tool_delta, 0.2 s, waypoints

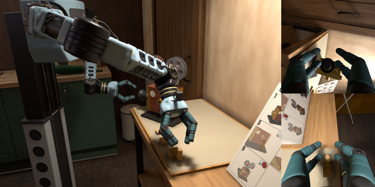R 105 352 620, 15 77 -62, -97 1 -22, 32, tips 19 -24 131, 19 24 131, -19 24 131, -19 -24 131. L -58 363 1163, 98 20 8, 18 -97 18, 37, tips 19 27 131, 19 -27 131, -19 -26 131, -19 27 131. Base. Camera 456, -1 31 95, 100 5 0

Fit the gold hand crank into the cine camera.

R496499504500500500501t500500500i500500500m500500500r500500500 L500500500500500500499t500500500i500500500m500500500r500500500 B500500500
